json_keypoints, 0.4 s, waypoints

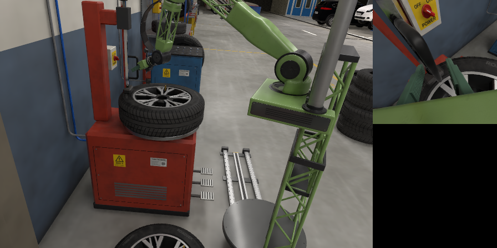R 1004 -108 1032, 86 -10 -50, -12 -99 -1, 50. Base. Camera -6 1247 1500, 37 -81 -45, -89 -44 6
{"arm": {"points": [901.0, -96.7, 1092.2, 1008.4, -73.9, 1032.6, 1000.3, -143.0, 1032.2]}, "base": [0.0, 0.0, 0.000]}

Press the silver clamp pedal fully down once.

{"arm": {"points": [895.7, -95.9, 1094.8, 1003.0, -73.1, 1035.0, 994.9, -142.2, 1034.6]}}
